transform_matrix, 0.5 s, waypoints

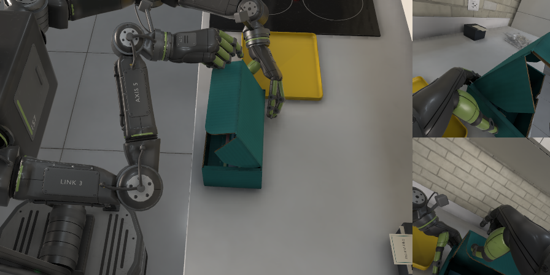R 517 87 211, 62 15 -77, 78 -3 62, 26, tips 15 20 124, 15 78 125, 6 44 74, -10 40 66, -21 39 60. L 581 99 56, -41 -62 -67, -83 55 0, 96, tips 15 12 123, 22 -106 124, 4 -106 126, -13 -107 122, -28 -104 102. Base. Camera 506 -711 1023, -2 58 -81, 100 5 0
right matrix: -0.071 0.780 0.622 0.517 0.988 -0.030 0.150 0.087 0.136 0.625 -0.769 0.211; gripper: 0.026; thumb: 0.015 0.020 0.124; index: 0.015 0.078 0.125; middle: 0.006 0.044 0.074; ring: -0.010 0.040 0.066; little: -0.021 0.039 0.060
left matrix: -0.374 -0.833 -0.408 0.581 -0.558 0.553 -0.619 0.099 0.741 -0.004 -0.671 0.056; gripper: 0.096; thumb: 0.015 0.012 0.123; index: 0.022 -0.106 0.124; middle: 0.004 -0.106 0.126; ring: -0.013 -0.107 0.122; little: -0.028 -0.104 0.102
base: 0.000 0.000 0.000

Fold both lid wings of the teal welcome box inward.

right matrix: -0.070 0.790 0.609 0.522 0.988 -0.028 0.151 0.087 0.136 0.612 -0.779 0.151; gripper: 0.032; thumb: 0.015 0.014 0.124; ring: -0.010 0.041 0.066
left matrix: -0.373 -0.833 -0.409 0.580 -0.558 0.554 -0.619 0.099 0.741 -0.003 -0.671 0.056; thumb: 0.015 0.012 0.124; index: 0.021 -0.106 0.124; little: -0.029 -0.105 0.102
